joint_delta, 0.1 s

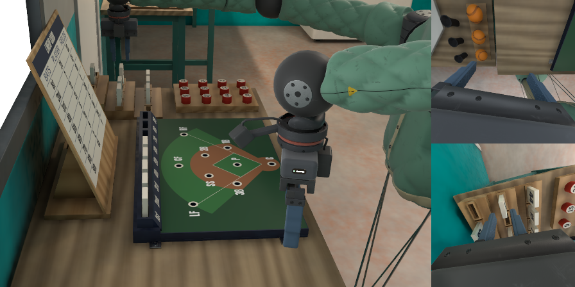R joints 89 42 -83 69 -93 95 -77, 963 -386 945, 0 0 -100, -97 -24 0, 31. L joints 34 125 -34 130 115 -76 17, 419 592 1062, 0 0 -100, 0 -100 0, 110. Torso joints 569. Base. Camera 457 1313 1538, 10 -89 -45, -99 -13 4

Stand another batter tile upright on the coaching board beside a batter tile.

R498500499499497497498500 B500500500
